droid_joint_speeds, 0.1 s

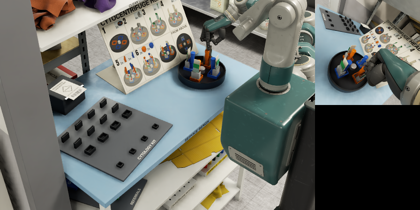R joints 76 66 -86 48 143 -74 -82, 567 -452 113, 5 25 -97, 59 78 23, 0, tips 21 44 81, 18 45 123, 6 43 75, -10 40 66, -23 39 60. Torso joints 689. Base. Camera -343 834 1113, 52 -56 -64, -74 -68 0

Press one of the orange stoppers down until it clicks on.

[-0.17, -0.11, 0.05, -0.19, 0.07, 0.00, -0.16, 1.00, 0.000, 0.000, 0.000, 0.000, 0.000, 0.000, 0.000, 0.000, 0.000, 0.000, 0.000, 0.000, 0.000, 0.000, 0.000, -0.001, 0.000, 0.000, 0.00]
